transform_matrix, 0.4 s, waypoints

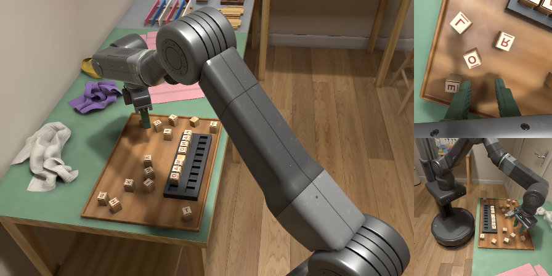R 733 48 866, -1 0 -100, -95 32 1, 32. Base. Camera -50 338 1552, 61 -39 -69, -58 -82 -5
matrix: -0.323 -0.946 -0.010 0.733 -0.946 0.323 0.001 0.048 0.002 0.009 -1.000 0.866; gripper: 0.032
base: 0.000 0.000 0.000

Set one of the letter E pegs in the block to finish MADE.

matrix: -0.544 -0.839 -0.007 0.781 -0.839 0.544 -0.001 0.040 0.004 0.006 -1.000 0.857
